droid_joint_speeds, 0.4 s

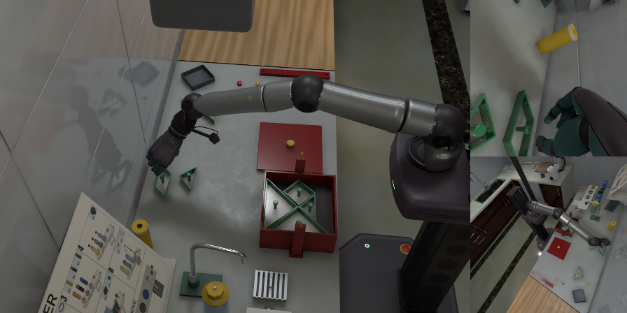R joints 6 82 -8 31 -125 -49 64, 828 -11 76, 38 -13 -91, 32 95 0, 11, tips 16 29 124, 15 65 125, 6 43 74, -10 40 66, -22 39 60. Torso joints 746. Base. Camera 482 1001 1363, 7 -64 -76, -99 -11 0

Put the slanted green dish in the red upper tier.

[0.00, 0.02, 0.01, 0.00, 0.01, 0.01, -0.02, 0.89, 0.000, 0.000, 0.000, 0.000, 0.000, 0.000, 0.000, 0.000, 0.000, 0.000, 0.000, 0.000, 0.000, 0.000, 0.000, 0.000, 0.000, 0.000, 0.000]
